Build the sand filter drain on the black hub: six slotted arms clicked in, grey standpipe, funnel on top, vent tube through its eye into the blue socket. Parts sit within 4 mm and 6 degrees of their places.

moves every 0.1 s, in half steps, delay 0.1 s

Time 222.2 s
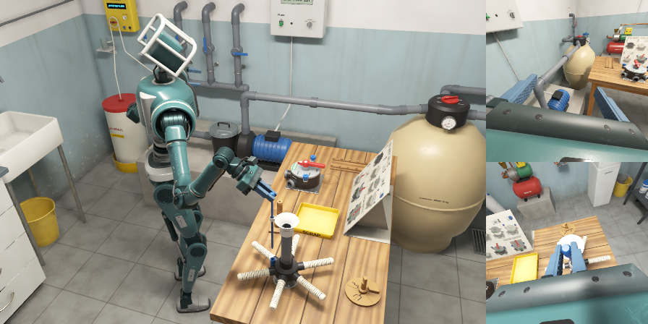C533 R519722529577558472466500406016e435748567 L430729819598521508502528404110e347749754

R499546502
R499526502
R500512500
hold
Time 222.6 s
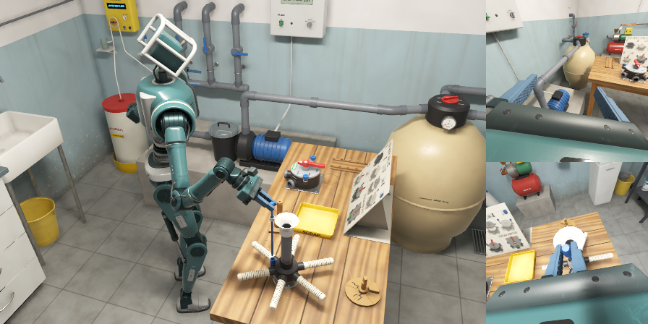C533 R518731529577558473467500406016e432754571 L430729819598521508502528404110e347749754

hold
hold
R502504499
R502512499
R502520499
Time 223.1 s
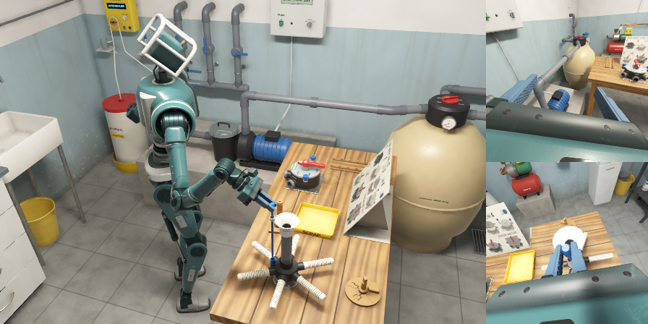C533 R519732529577558473467500406016e432754572 L430729819598521508502528404110e347749754

R501526498
R501528498
R500526500e498514516
R500520500
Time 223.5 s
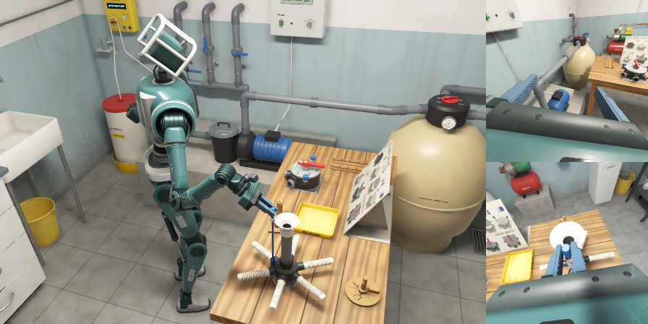C533 R519737528577558473467500406016e430756574 L430729819598521508502528404110e347749754

R500512500
R500506500
R500504500
R500504500502500501500
hold
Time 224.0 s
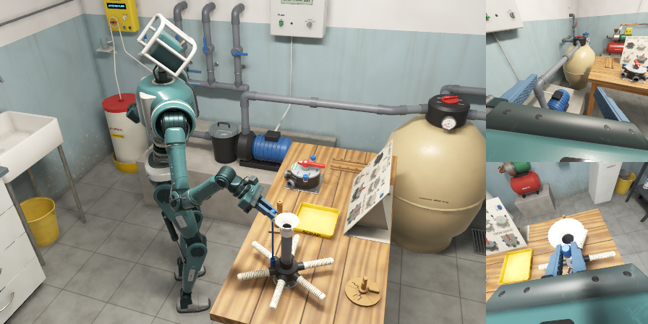C533 R519739528577558473466500406016e430758576 L430729819598521508502528404110e347749754

R500504500500500500520
hold
hold
hold
hold
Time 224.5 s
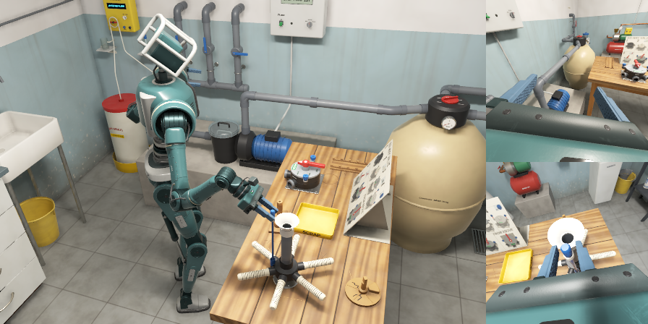C533 R519740528577558473466500406036e430758576 L430729819598521508502528404110e347749754

R493494502
R486488505
R475476508
R464464511
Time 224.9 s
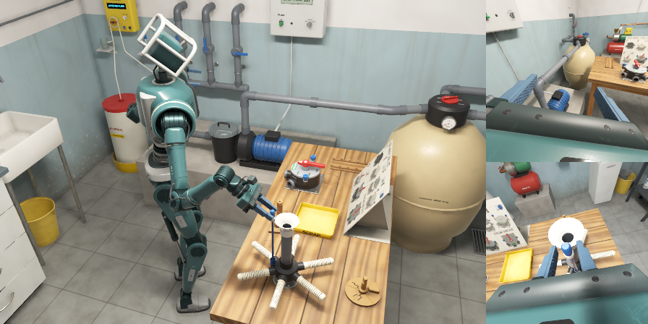C533 R518739529577558473466500406036e429758576 L430729819598521508502528404110e347749754

R457454514
R455446515502500501500
R457442516
R461446515
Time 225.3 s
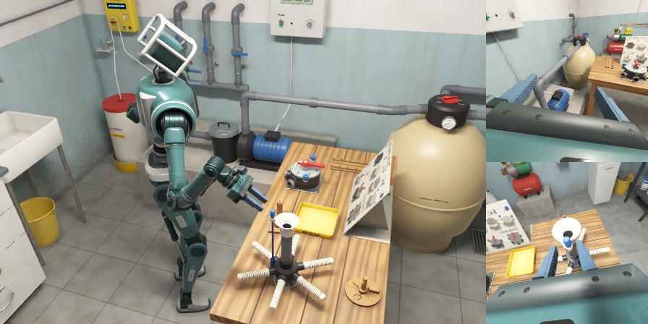C533 R509729532577558473467500406036e427756574 L430729819598521508502528404110e347749754

R471458509
R482472506
R491486504
hold
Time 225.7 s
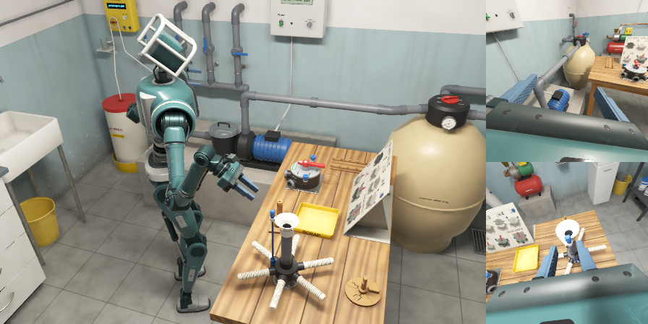C533 R502720534577558473467501406036e427753570 L430729819598521508502528404110e347749754

hold
hold
hold
hold
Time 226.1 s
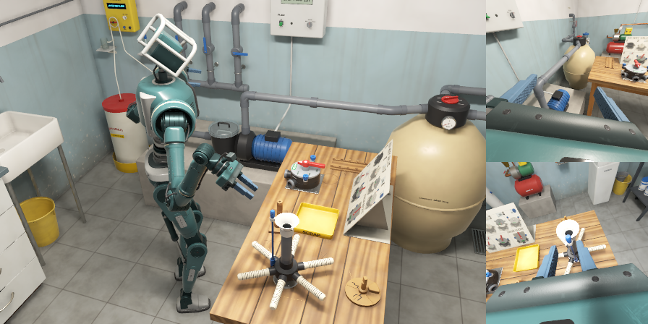C533 R502719535577558473467501406036e427753570 L430729819598521508502528404110e347749754

hold
hold
hold
hold
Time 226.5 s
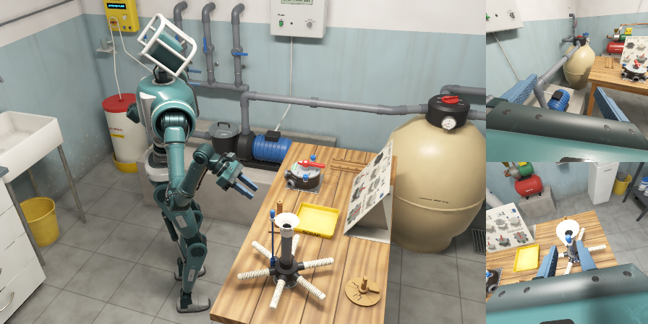C533 R502719534577558473467501406036e427753570 L430729819598521508502528404110e347749754

done
